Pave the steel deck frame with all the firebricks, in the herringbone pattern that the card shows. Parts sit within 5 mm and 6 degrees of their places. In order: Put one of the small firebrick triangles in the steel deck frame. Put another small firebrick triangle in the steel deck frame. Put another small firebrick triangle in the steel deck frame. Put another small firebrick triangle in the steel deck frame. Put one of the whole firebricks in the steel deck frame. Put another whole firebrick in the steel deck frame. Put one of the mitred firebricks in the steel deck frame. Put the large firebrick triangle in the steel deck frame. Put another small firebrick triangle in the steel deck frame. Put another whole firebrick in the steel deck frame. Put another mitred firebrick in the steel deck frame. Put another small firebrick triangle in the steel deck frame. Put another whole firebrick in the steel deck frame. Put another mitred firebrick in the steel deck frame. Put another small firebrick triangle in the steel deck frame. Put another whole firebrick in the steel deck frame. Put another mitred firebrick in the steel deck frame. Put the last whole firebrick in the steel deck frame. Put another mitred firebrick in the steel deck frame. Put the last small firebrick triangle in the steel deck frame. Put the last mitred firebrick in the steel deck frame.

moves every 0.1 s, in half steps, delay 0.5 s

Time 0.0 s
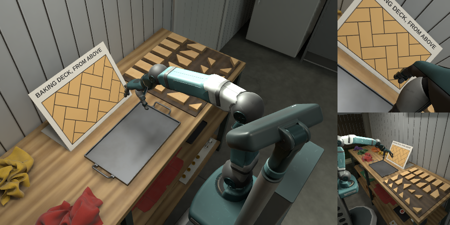C549 R472738470500600500424500565096t515488623i521606624m504606625e563669398

hold
R500496500
R500488500e500488500
R500474500e500472500
R500462500e500460500
R500454500e500458500
R500448500e502458498
R502452500e502458498
R500456500e500458500
R500460500e500458500
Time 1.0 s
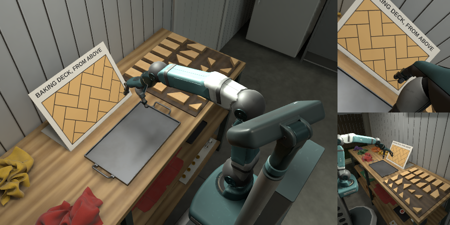C549 R472734470500600500424500565096t515488623i521606624m504606625e563666398

R500458500e500458500
R500458500e500458500
R500458500e500458500
R500460502e500458500
R500458502e500458500
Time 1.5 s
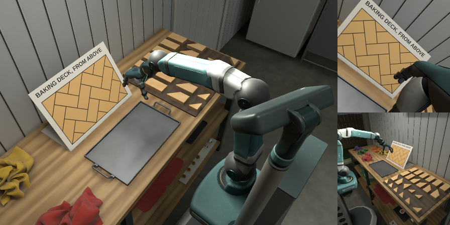C549 R472721469500600500424500565096t515488623i521606624m504606625e563655398

R500458500e500458500
R500460500e500458500
R500460500e500458500
R500462500e500458500
R500468500e498458502
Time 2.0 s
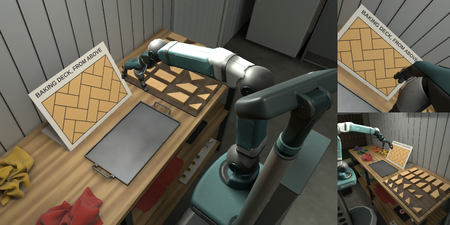C549 R472710470500600500424500565096t515488623i521606624m504606625e563643398

R500482500e498472502
hold
hold
hold
hold
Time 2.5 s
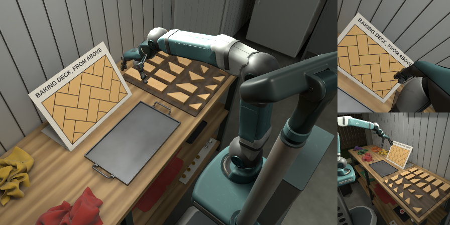C549 R472699470500600500424500565096t515488623i521606624m504606625e563632398

hold
R518502505500504500500t500509501i500491501m500491500
R537508513500508500500t500512501i500488501m500488500
R562514523500514500500t500513501i500487501m500488500
R580518531500518500500t500512500i500489500m500488500
R596522534500522500500t500501500i500499500m500499500
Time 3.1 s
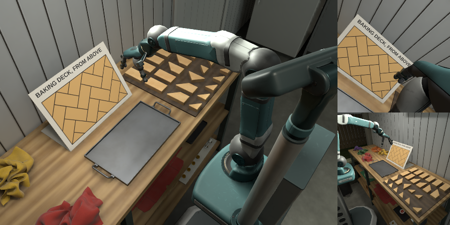C549 R472698470500600500424500565096t515488623i521606624m504606625e563629398

R605524537500524500500t500509500i500495500m500497500
R615526538500526498500t500505500m500495500
R619526538500528498500t500504500i500497500m500495500
R623526538500530498500t500501500i500498500m500495500
R625526537500532498500t500511500i500494500
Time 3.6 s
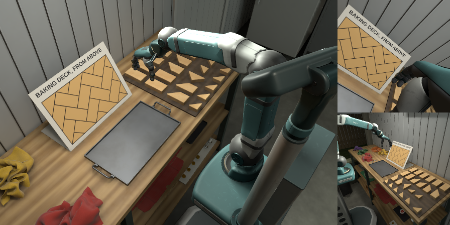C549 R484701474499600499430500572073t515503625i521590626m504592625e568628395

R628526535500532498500t500501500i500498500
R630524533500534498500t500508499i500495499m500496499
R630524531500534498500t500495500i500502500m500499500
R630524527502534498500i500502500m500501500
R630524525502534498500
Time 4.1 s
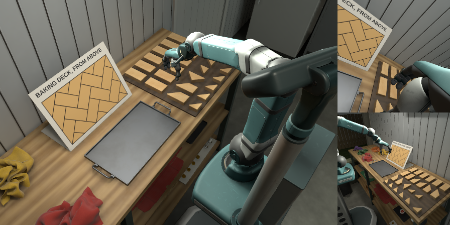C549 R512708482499600499450500587062t515509625i521586626m504586625e574628387

R633524521500536498500
R635524519500536498500
R635524517500536498500
R635524513500534498500
R636522511500534498500
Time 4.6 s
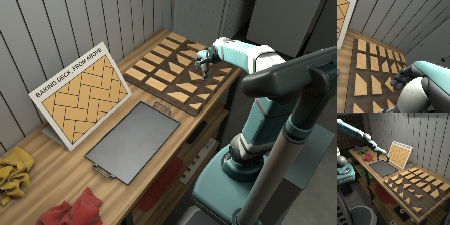C549 R544715489499600500479500598056t515512625i521583626m504583625e573628382

R636520509500534498500
R634520505500532498500
R636522503500532498500
R636520501500530498500
R637520497500530498500
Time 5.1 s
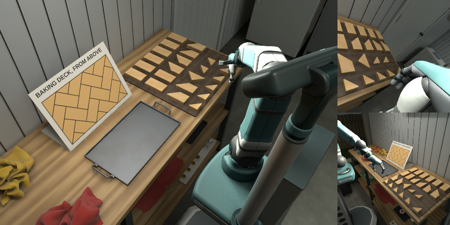C549 R577721493499600500511500599060t515510625i521584626m504584625e571628386

R635520495500528498500
R633520495500526498500
R631520497500524498500
R625518496500522498500
R611516495500520498500
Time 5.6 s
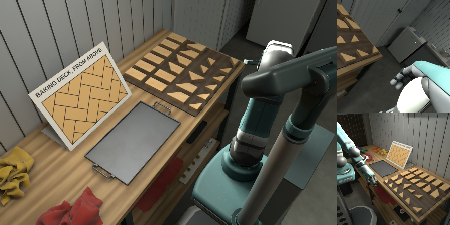C549 R610727495499600500540501592060t515510625i521584626m504584625e573628397

R585512493500514498500
R559508495500510498500
R532504497
hold
hold
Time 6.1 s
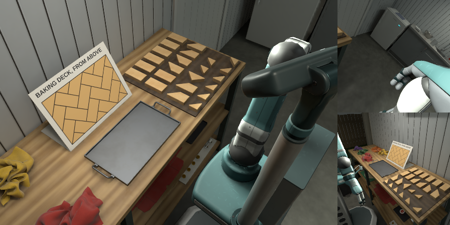C549 R642732495499600500560501580060t515510625i521584626m504584625e584631410

hold
hold
hold
B500500501
B500500506
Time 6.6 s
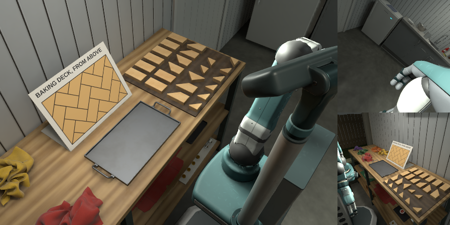C549 R656734494499600500566501575060t515510625i521584626m504584625e591633414

B500500513
B500500520
B500500527
B500500533
B500500539
R498500500 B500500545
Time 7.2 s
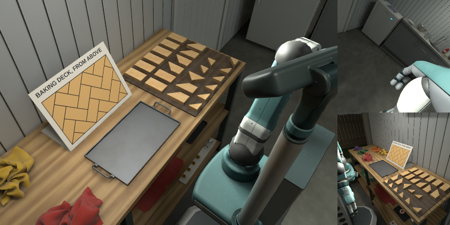C549 R654734494500600500565500576060t515510625i521584626m504584625e590633414

B500500551
B500500556
B500500561
B500500566
R498500502 B500500570
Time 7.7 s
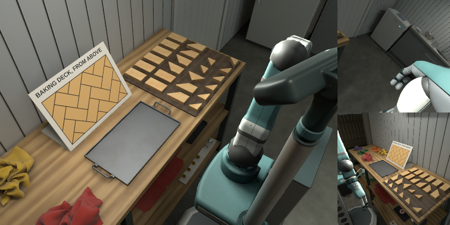C549 R641734502500600500556500583060t515510625i521584626m504584625e587633415

B500500573
B500500577
B500500580
B500500582
B500500583
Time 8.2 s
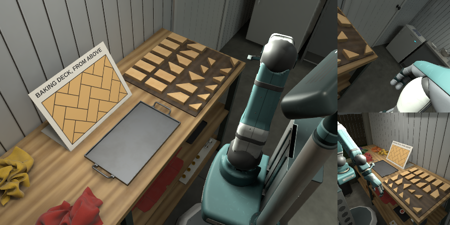C549 R612734512500600500536500593060t515510625i521584626m504584625e580633415

B500500585
B500500586
B500500586
B500500586
B500500585
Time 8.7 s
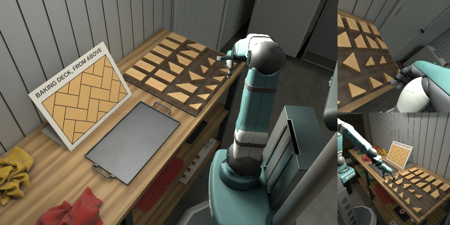C549 R573734515500600500507500600060t515510625i521584626m504584625e571633413

B500500583
B500500581
B500500579
B500500576
B500500572
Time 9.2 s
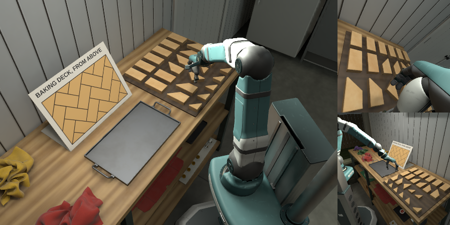C549 R531734505500600499475500597060t515510625i521584626m504584625e561633407

B500500569
B500500564
B500500559
R500500500 B500500554
B500500549
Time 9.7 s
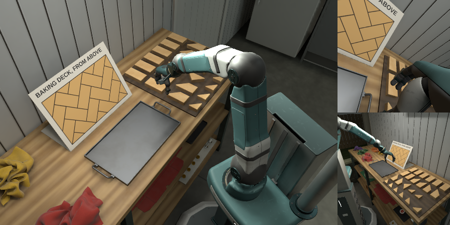C549 R498734485500600500448500586060t515510625i521584626m504584625e555633400

B500500543
R500500500 B500500536
B500500530
B500500524
R500500500 B500500517
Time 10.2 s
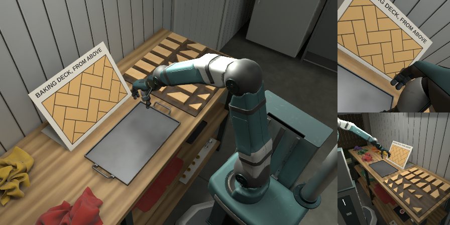C549 R477734463500600500430500572060t515510625i521584626m504584625e551633393

R502500502 B500500510
hold
B496500500
B489500499
B482500499
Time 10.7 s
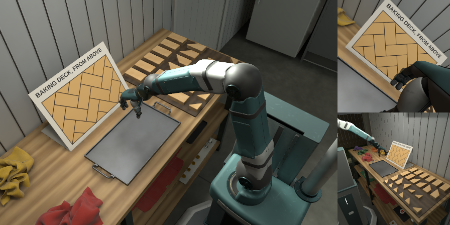C549 R468734450500600500422500563060t515510625i521584626m504584625e550633389

B475500499
B468500498
B461500498
B455500498
B449500498
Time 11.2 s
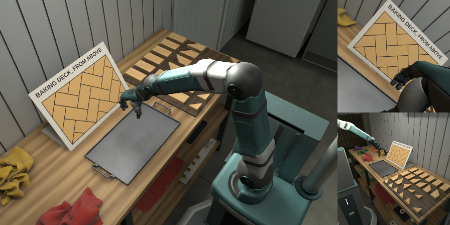C549 R469734452500600500422500562060t515510625i521584626m504584625e551633390

B444500498
B440500498
B436500497
B433500497
B430500497
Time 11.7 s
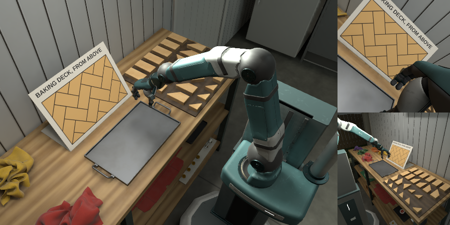C549 R482734468500600500422500563060t515510625i521584626m504584625e563633405

B428500497
B427500497
B427500497
B427500497
B429500497
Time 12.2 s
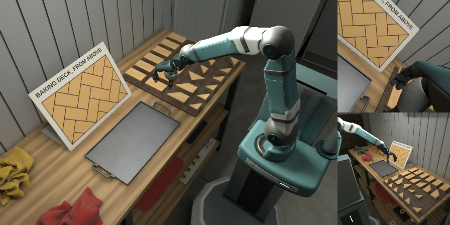C549 R503734496500600500423500563060t515510625i521584626m504584625e583633431

B431500497
B433500497
B436500497
B440500497
B445500498
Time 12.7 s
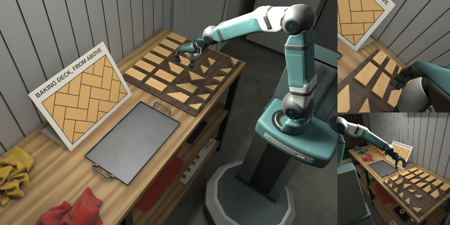C549 R528734528500600500423500564060t515510625i521584626m504584625e607633462

B450500498
B456500498
B461500498
B468500499
B475500499
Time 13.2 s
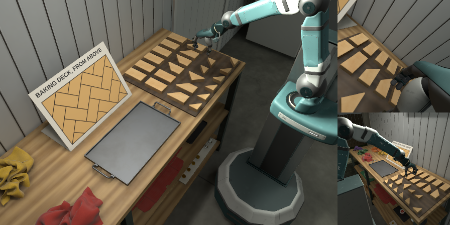C549 R551734556500600500424500565060t515510625i521584626m504584625e629633489

B482500500
B489500500
hold
hold
hold
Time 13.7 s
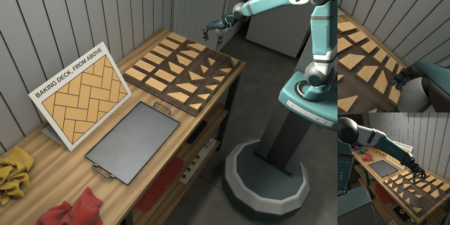C549 R565734573500600500424500565060t515510625i521584626m504584625e644633507

hold
hold
hold
R500504500494504498500
R502512502488510495500
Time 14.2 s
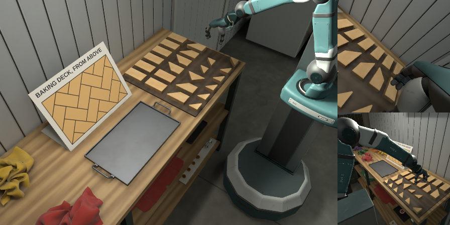C549 R567734575500600500424500565060t515510625i521584626m504584625e647633511

R500520506481516492500
R500526506475522490500
R501530508471528488500
R503534508469530485500
R503534508471530486500
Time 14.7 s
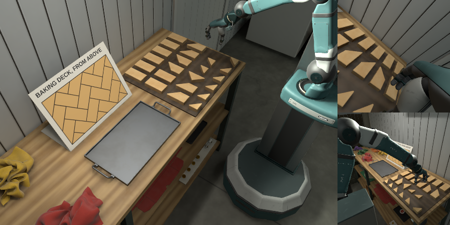C549 R567735575502600497426503567060t515510625i521584626m504584625e647633512

R501530506475528486500
R502522504483520489500
R502514504489514493500
R502508502494508496500
hold
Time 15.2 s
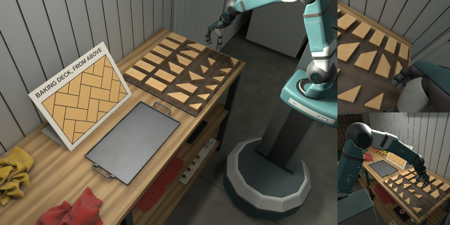C549 R568742576508595471445529578060t515510625i521584626m504584625e640638519

hold
hold
R500502500496510498500t500510500i500490500m500490500
R500504500490522495500t500507500i500496500m500498500
R502508500485540493500t500503500i500497500m500497500
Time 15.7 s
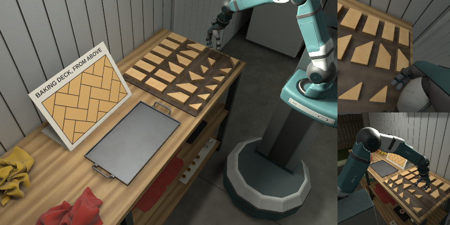C549 R568747576510590458459542581060t515510625i521584626m504584625e634643525

R502512498479554488500t500504500i500496500m500495500
R502514496477566484500t500507499i500494499m500496500
R502514494478572480500t501518497i500487498m500494499
R505514492478574474500t500504499i500497499m500498499
R505516492482574470500t500496500i500502500m500499500
R503516492487574469500t499492501i500505501m500500501
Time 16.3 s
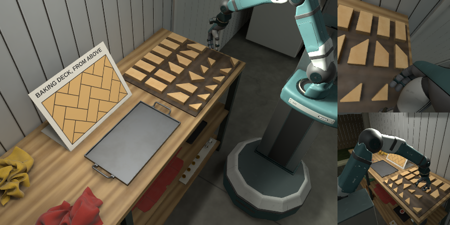C549 R568747576505587451474549583049t515516625i521579626m504580625e633644526

R501514490489572465500i500503501
R501512488493570461500
R499514488498570458500
R499514486500568454500
R499512486504564452500
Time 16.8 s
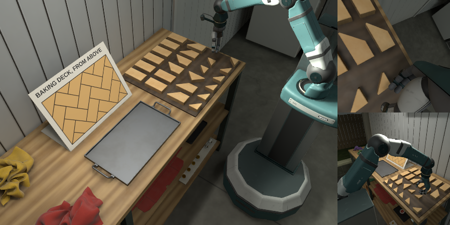C549 R568751574483577438538563568033t515525623i521571624m504574625e627651532

R497510490508558452500
R497510490510550457500
R499510492509536467500
R498506496506522476500
R500502498503512488500
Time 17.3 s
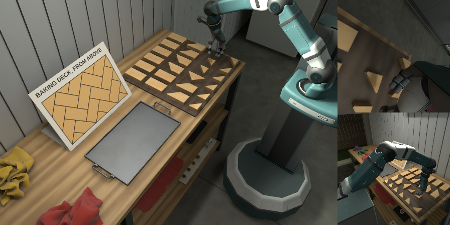C549 R568755571474582449589541521039t515520624i521574625m504574625e619661536

R500502500
hold
hold
R501508512500502500500
R504518522500504500500
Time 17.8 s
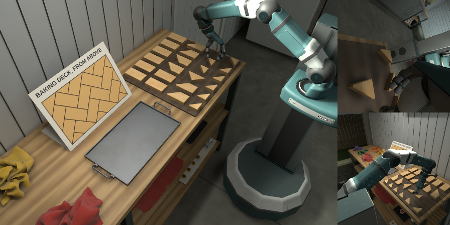C549 R568757570487592464598508484039t515520624i521574625m504574625e611672538

R506528529500504500500
R506534527500504500500
R503536516500504500500
R502536504
R500532498
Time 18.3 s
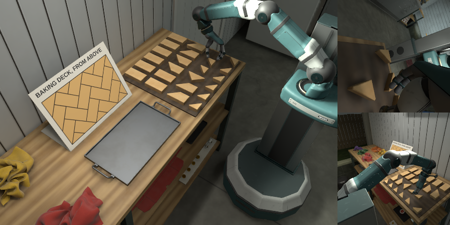C549 R568758570488593465598506482039t515520624i521574625m504574625e611674539

R500528500
R500516500
hold
hold
hold
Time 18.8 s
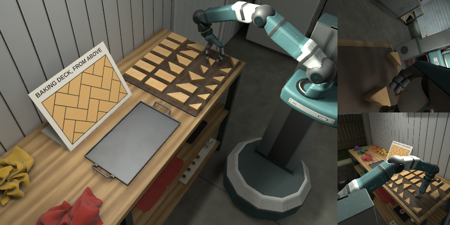C549 R569767576487593465598506479039t515520624i521574625m504574625e610681543

hold
Rt500505500i500495500m500495500
hold
Ri500495500m500495500
Rt500504500i500495500m500494500
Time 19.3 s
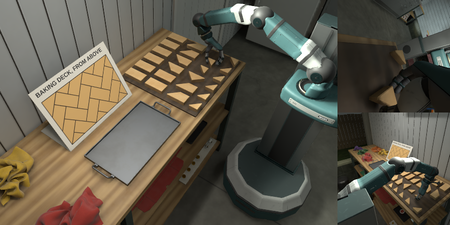C549 R569771576487593465597506479039t515520624i521574625m504574625e609682544

Rt500499500i500499500
Rm500494500
Rm500494500
Rm500494500
Rm500494500
Rt501505499i500497499m500499499
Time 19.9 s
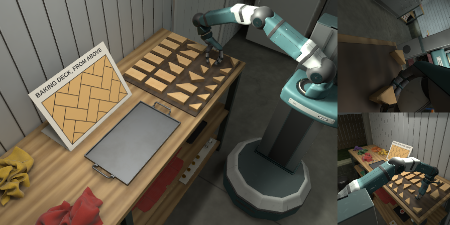C549 R569771576487593465597506479029t515524624i521569626m504567626e609682544

Rt501508499i500495499
hold
R500496500t500507499i500496499m500498499
R500490500t500508499i500495499
R500478500i500494499m500497499
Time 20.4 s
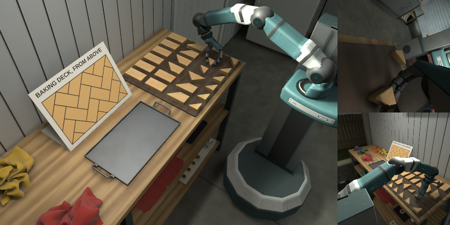C549 R569771576487593465597506479027t515522624i521569626m504559626e609682544

R500462500t500508499i500494499m500496499
R500454500t500506499i500494499m500496499
R500456500t501506498i500495499m500496499
R500468500t501506498i499495499m500496499
Rt500499502i500500502m500498502
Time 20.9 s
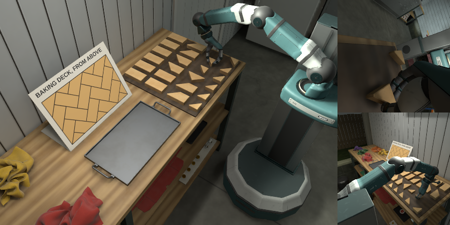C549 R569769576487593465597506479020t515528624i521566625m504560625e610682544

Ri500501502m500498502
Rt499498502i500500501m500497501
Rt499503501i500495500
Rt500505500
R500498498498498500500t500489500i500512500m500519501
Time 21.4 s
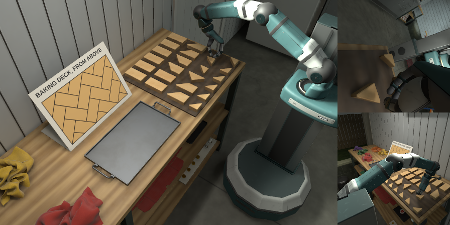C549 R569759576486593465597506479003t516537622i521557623m504554624e611677542

R500498498494494501500t500483500i500515500m500519501
R498498496490490501500i500517500m500514500
R499496494486486503500m500510499
R499494494486486503500
R500496494488488503500
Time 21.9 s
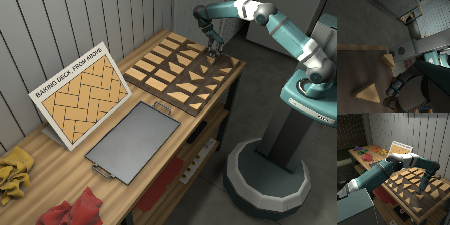C549 R569759576487593465598506479001t515537625i521555625m504551625e611677542

R500498496492492501500
hold
R500500500
hold
hold
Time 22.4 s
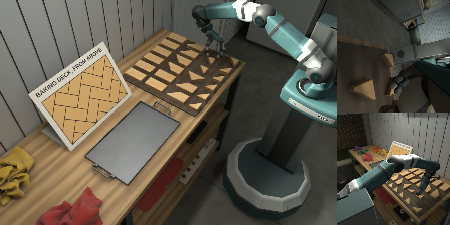C549 R569758574489588454599506489039t515520625i521574625m504574625e610679543

R501508512500502500500
R502518522500504500500
R502530526500504500500
R502534524502504502500
R501536516
R501534506500502500500
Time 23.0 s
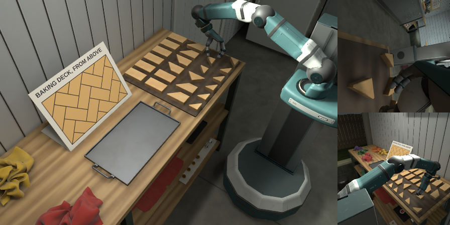C549 R569758574490587451599506491039t515520625i521574625m504574625e610680543

R500532500
R500528498
R500516500
hold
hold
